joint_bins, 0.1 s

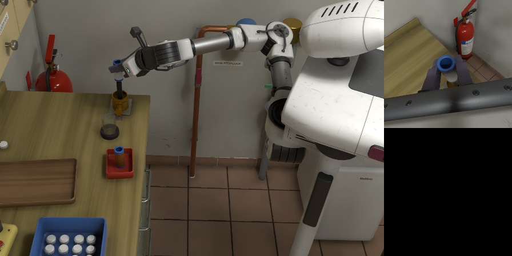R joints 70 106 -76 120 -121 67 69, 817 -70 167, 83 -11 -55, -12 -99 1, 26. Torso joints 529. Base. Camera 95 1059 1142, 28 -68 -68, -91 -41 4

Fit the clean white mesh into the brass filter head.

127 127 126 129 126 128 129 39 128 128 128 128
